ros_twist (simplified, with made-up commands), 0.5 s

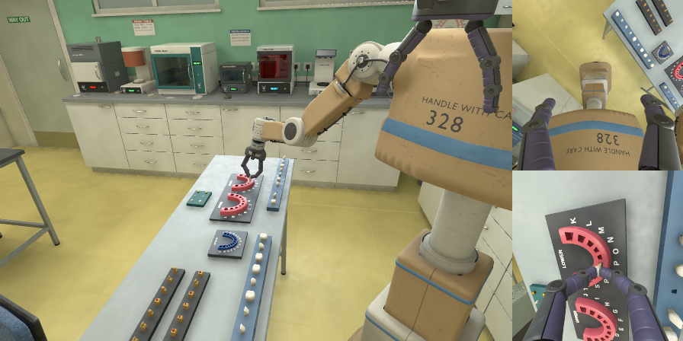R 49 -771 64, 12 -22 -97, -50 83 -25, 0, tips 0 -8 145, 0 9 146. L 281 -43 576, 0 0 -100, 0 -100 0, 126, tips 0 75 146, 0 -74 147. Base. Camera 749 117 679, -56 -68 -46, -76 65 -3

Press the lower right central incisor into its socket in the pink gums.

right_twist: {linear: {x: -0.002, y: 0.001, z: -0.045}, angular: {x: 0.00, y: 0.00, z: 0.00}}
right_gripper: {position: 0.000}
right_thumb: {thumb_x: 0.000, thumb_y: 0.000, thumb_z: 0.000}
right_index: {index_x: 0.000, index_y: 0.000, index_z: 0.000}
left_twist: {linear: {x: 0.000, y: 0.003, z: 0.000}, angular: {x: 0.00, y: 0.00, z: 0.00}}
left_gripper: {position: 0.126}
left_thumb: {thumb_x: 0.000, thumb_y: 0.000, thumb_z: 0.000}
left_index: {index_x: 0.000, index_y: 0.000, index_z: 0.000}
cmd_vel: {linear: {x: 0.000, y: 0.000}, angular: {z: 0.000}}
